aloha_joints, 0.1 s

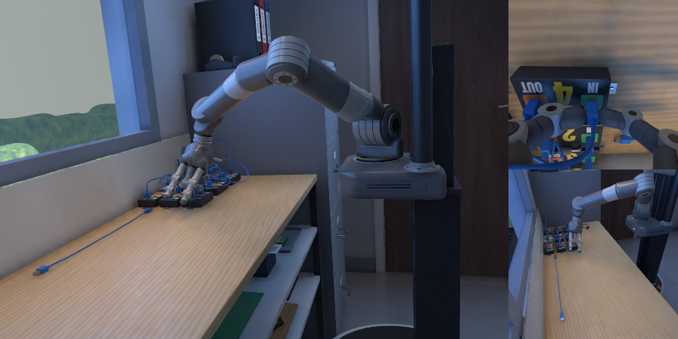R joints -61 58 -75 107 -84 -69 65, 658 102 44, 29 7 -95, -3 100 7, 12, tips 0 -20 158, 30 125 157, 0 15 160, -30 122 160. Torso joints 708. Base. Camera -11 1330 378, 33 -92 -19, -94 -32 -9
[-1.068, 1.010, -1.316, 1.864, -1.467, -1.198, 1.133, 0.08, 0.000, -0.020, 0.158, 0.030, 0.125, 0.157, 0.000, 0.015, 0.160, -0.030, 0.122, 0.160, 0.708, 0.000, 0.000, 0.000]

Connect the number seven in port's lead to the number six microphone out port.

[-1.066, 1.009, -1.314, 1.864, -1.465, -1.198, 1.131, 0.06, 0.000, -0.017, 0.158, 0.030, 0.124, 0.157, 0.000, 0.016, 0.160, -0.030, 0.125, 0.156, 0.708, 0.000, 0.000, 0.000]
